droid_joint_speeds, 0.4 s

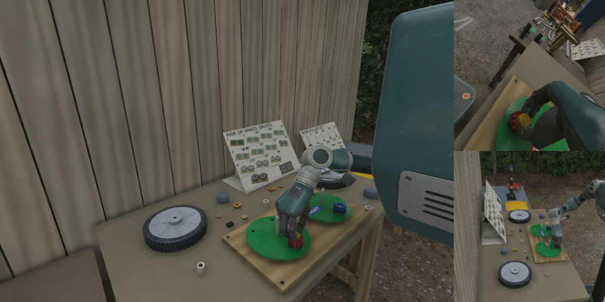R joints 9 45 -32 123 69 -74 -47, 336 -82 82, 1 0 -100, -1 100 0, 20, tips 15 25 125, 24 60 126, 7 59 126, -10 43 56, -22 42 51. Torso joints 778. Base. Camera 23 363 501, 77 -56 -31, -60 -80 -5

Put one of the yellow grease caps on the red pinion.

[0.00, 0.09, 0.08, 0.07, 0.11, -0.03, 0.01, 0.68, 0.000, -0.005, 0.000, 0.001, 0.018, 0.000, 0.000, 0.021, 0.000, 0.000, -0.005, 0.010, 0.000, -0.004, 0.007, 0.000, 0.000, 0.000, 0.000]
